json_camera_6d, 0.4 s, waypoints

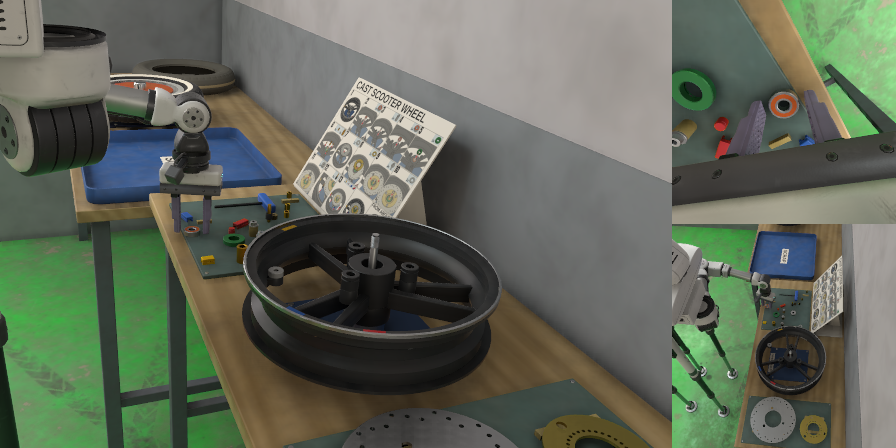R -280 4 1247, -8 91 39, -99 -5 -10, 44. Base. Camera 541, 8 -91 -40
{"arm": {"position": [-0.280, 0.004, 1.247], "rotation": [0.072, 0.401, -0.913, -0.994, -0.049, -0.100], "gripper": 0.044}, "base": [0.000, 0.000, 0.000]}

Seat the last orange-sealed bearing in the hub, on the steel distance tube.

{"arm": {"position": [-0.280, 0.003, 1.247], "rotation": [0.066, 0.408, -0.911, -0.994, -0.049, -0.094], "gripper": 0.004}, "base": [0.000, 0.000, 0.000]}
